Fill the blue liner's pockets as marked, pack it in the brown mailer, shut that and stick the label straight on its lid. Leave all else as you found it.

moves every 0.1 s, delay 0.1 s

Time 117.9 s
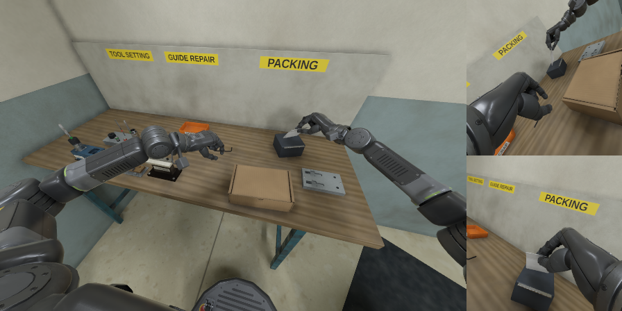C543 R567593382454572553495439579000t515539624i524549625m506552625r490543556l478542551e610576263 L483599351535591524425542449006t515468625i516439625m506456575r490460566l479461560e380578291 E514542

R489500487502501500500
R487500485e507499491
R487501484501501500500e501522489
R485501482501503501500e495540486
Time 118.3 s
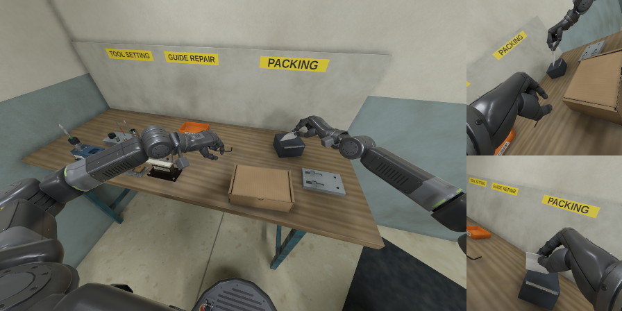C543 R562594377455571555496437578000t515539624i524549625m506552625r490543556l478542551e613576259 L483599351535591524425542449006t515468625i516439625m506456575r490460566l479461560e380578290 E514542

R484500480502504500500e491546484
R482500477503504500500e489543484
R477501472503504500500
R471502466504505500500
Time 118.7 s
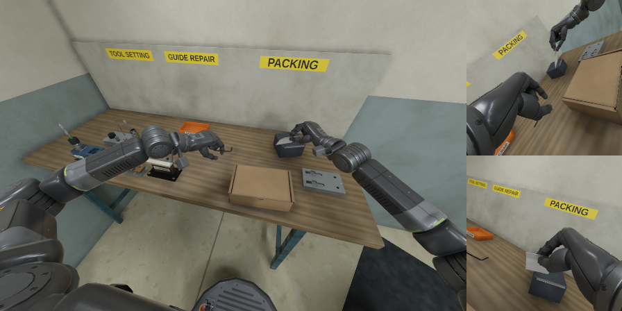C543 R554594367458569559500435576000t515539624i524549625m506552625r490543556l478542551e608594252 L483599351535591524425542449006t515468625i516439625m506456575r490460566l479461560e380578290 E514542

R467502462504506499500 L506501499
R466502460504506499500 L513503500
R466502461505506500500 L519504500
R466503461505506500500 L521505501
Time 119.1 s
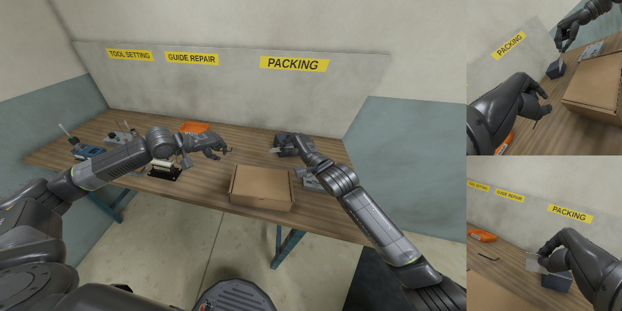C543 R538596350465564568508430571000t515539624i524549625m506552625r490543556l478542551e596613243 L489601352535591524425542449006t515468625i516439625m506456575r490460566l479461560e384581293 E514542

R467502461504506500500 L522506501
R469501463504505500500 L521505500
R474502469503504500500 L521505500
R482501479502503499500e478513485 L521505500
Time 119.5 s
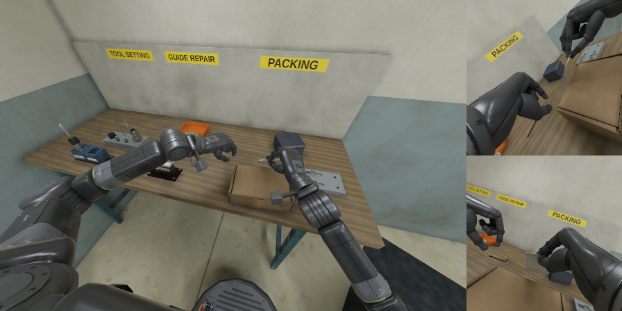C543 R526596337470561573512426566000t515539624i524549625m506552625r490543556l478542551e581626233 L497603352535591524425542449006t515468625i516439625m506456575r490460566l479461560e392586298 E514542

R490500488501502500500e488506492 L520505501
L518504501
R500500499500500500500 L512503500
hold
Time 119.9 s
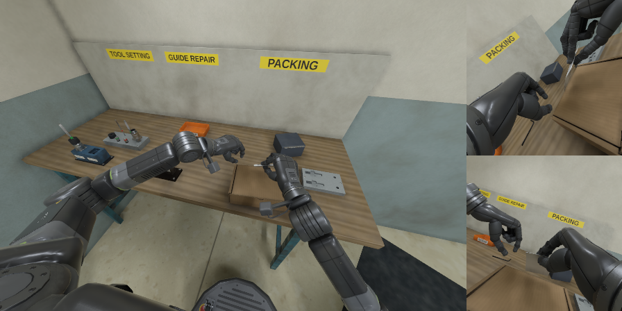C543 R524597335471561574513426566000t515539624i524549625m506552625r490543556l478542551e577628231 L503605352535591524425542449006t515468625i515439625m506456575r490460566l479461560e397590301 E514542

L501500499
Rt503512496i498494498
hold
R501501499500501501500
R501503499501502503500
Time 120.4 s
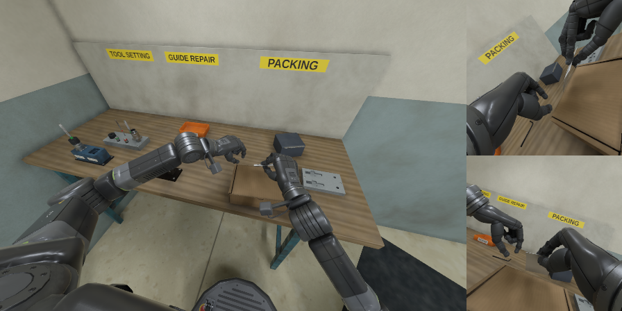C543 R524597335471561574513426566000t515539624i524549625m506552625r490543556l478542551e577628231 L503605352535591524425542449006t515468625i516439625m506456575r490460566l479461560e398590301 E514542

R500505498501503504500
R500505498501504505500
R500505498500504505500
R501505499500504505500
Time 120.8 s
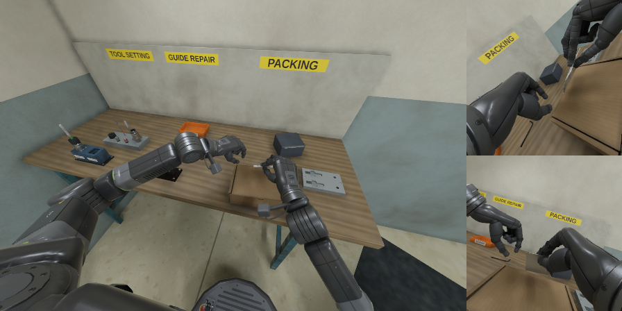C543 R524599335471558576521426564000t515539624i524549625m506552625r490543556l478542551e571631227 L503605352535591524425542449006t515468625i516439625m506456575r490460566l479461560e398590301 E514542

R501508498501503504500 L507500499
R500511496501502502500 L516503497
R499513493 L524505495
R500513491 L527505494
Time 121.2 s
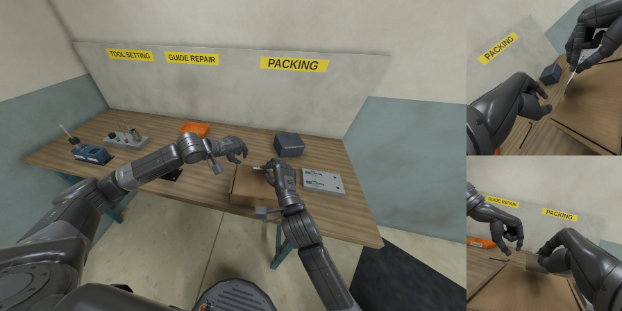C543 R524603334471556578526427563000t515539624i524549625m506552625r490543556l478542551e566633221 L507606351535591524425542449006t515468625i515439625m506456575r490460566l479461560e402593302 E514542

R500513490 L528505494
R500512491 L527505494
R499512492 L526506494
R499512493 L526506494
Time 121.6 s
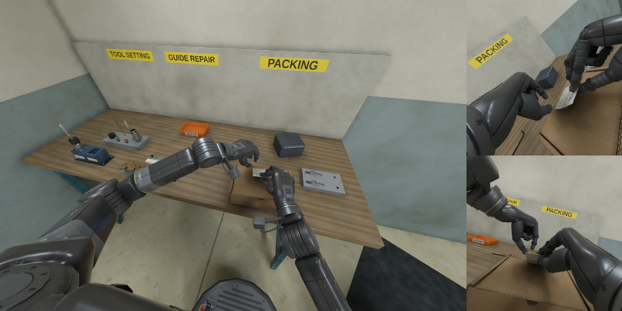C543 R524608330471556578526427563000t515539624i524549625m506552625r490543556l478542551e564634214 L518609349535591524425542449006t515468625i515439625m506456575r490460566l479461560e412598305 E514542

R499511494 L523507495
R500510495 L519510496
R500509497e500500493 L512513497
R500509498 L505513498
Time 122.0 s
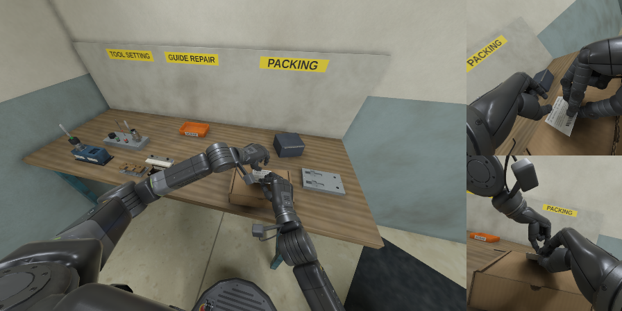C543 R523613328471556578526427563000t515539624i524549625m506552625r490543556l478542551e563634210 L527614347535591524425542449006t515468625i515439625m506456575r490460566l479461560e419602305 E514542

R500506498 L501512500
L500512500
L500508500
hold
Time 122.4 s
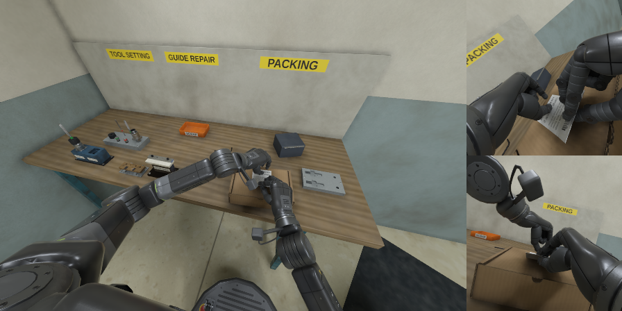C543 R523615328472556578526427563000t515539624i524549625m506552625r490543556l478542551e563634209 L528617347535590524425543449003t515465624i515439625m506456575r490460566l479461560e419603303 E514542

hold
R500499501t503511496i498495498m500496498 Lt499504501
Rt502505498i499498499m500498499 Lt499505501
R500498500t500499500i500501500m500501500 Lt499506501
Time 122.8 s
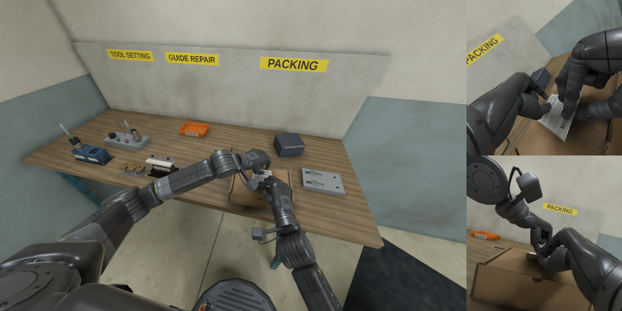C543 R523615328472556578526427563000t515539624i524549625m506552625r490543556l478542551e562634209 L528617347535591524425542449001t515464624i515439625m506456575r490460566l479461560e419603303 E514542

Lt499507501
R501498500t500498500i500502501m500502500 Lt499508502
Rt501498500i500502501m500502500
R501498501t501496500i500504500m500504500 Lt499509502
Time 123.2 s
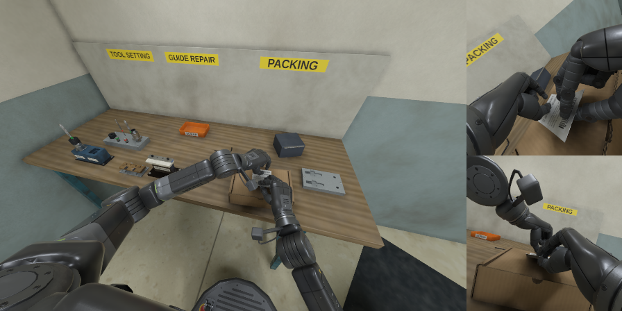C543 R523614328471556578526427563000t514537624i524551626m506554625r490543556l478542551e563634209 L528617347535590524425543449002t515465623i515439625m506456575r490460566l479461560e419603303 E514542

Rt501491500i500511499m500508500r500498504l501498502
Rt501490500i500509499r500499504l500499503 Lt499510502
R500499499t502491500i500508500r500498507l501498506
Ri500504500l500499504 Lt499510502
